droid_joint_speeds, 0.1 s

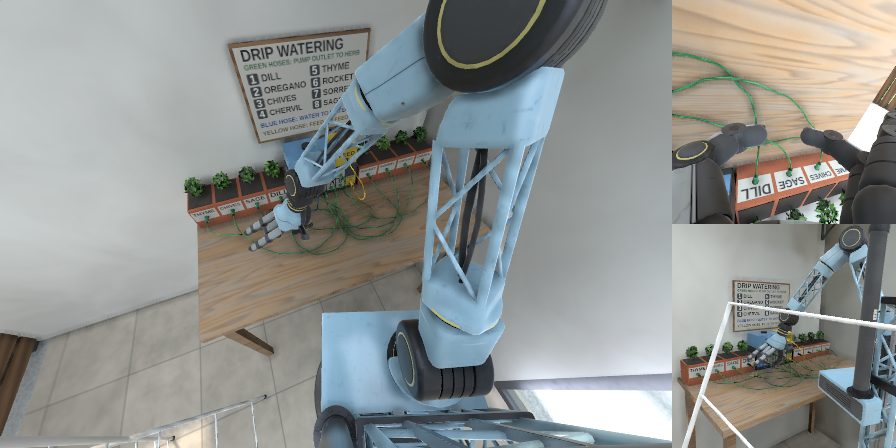R joints -2 22 37 130 5 18 -83, 466 368 932, 5 35 -94, -42 86 30, 40, tips 0 -33 158, 30 125 157, 0 31 160, -30 125 157. Torso joints 462. Base. Head -2 54. Camera 13 201 1605, 59 -2 -81, -3 -100 0

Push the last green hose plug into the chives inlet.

done
